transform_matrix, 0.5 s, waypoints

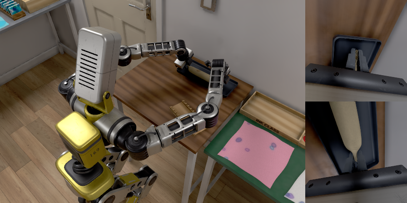R 669 -215 24, 42 1 -91, 91 2 42, 7. L 663 9 23, 42 1 -91, 91 2 42, 7. Base. Camera -275 -635 1004, 47 47 -75, 68 -73 -3
right matrix: -0.025 0.908 0.417 0.669 1.000 0.022 0.013 -0.215 0.003 0.418 -0.909 0.024; gripper: 0.007
left matrix: -0.019 0.907 0.421 0.663 1.000 0.018 0.008 0.009 -0.001 0.421 -0.907 0.023; gripper: 0.007
base: 0.000 0.000 0.000

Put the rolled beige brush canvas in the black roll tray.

right matrix: -0.025 0.908 0.418 0.667 1.000 0.022 0.013 -0.215 0.003 0.418 -0.909 0.046; gripper: 0.026
left matrix: -0.019 0.907 0.421 0.662 1.000 0.017 0.007 0.009 -0.001 0.421 -0.907 0.045; gripper: 0.026
